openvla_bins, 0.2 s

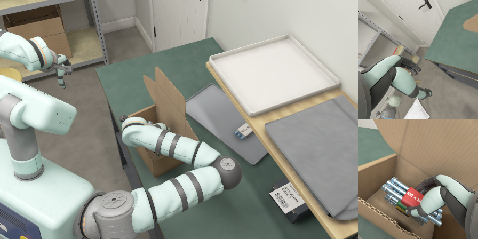R -84 61 1177, -17 42 89, 85 -40 35, 44, tips 13 11 105, 19 68 105, 4 68 105. L -361 -130 1058, -1 64 77, -1 77 -64, 50, tips 13 -8 105, 18 -71 106, 4 -70 105. Base. Camera 1856, 1 -64 -77

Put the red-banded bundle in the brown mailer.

128 128 127 128 128 128 169 128 126 128 127 130 128 128 130 128 128 128 128 128 128 128 157 128 128 128 128 128 128 128 128 128 128 128 128
